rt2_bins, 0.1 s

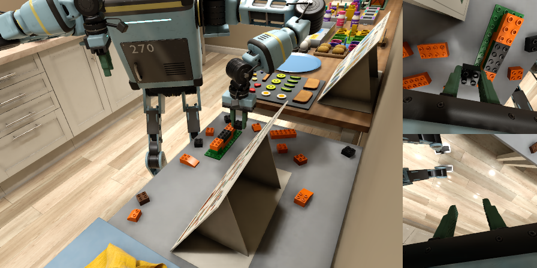R 320 -122 321, 0 0 -100, 99 17 0, 48. L 337 312 86, 0 0 -100, -44 -90 1, 31. Base. Camera 1180 239 652, -81 -7 -58, -3 100 -8

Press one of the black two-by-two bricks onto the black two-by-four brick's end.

0 128 128 128 128 128 128 145 123 119 125 128 128 124 255 128 128 128
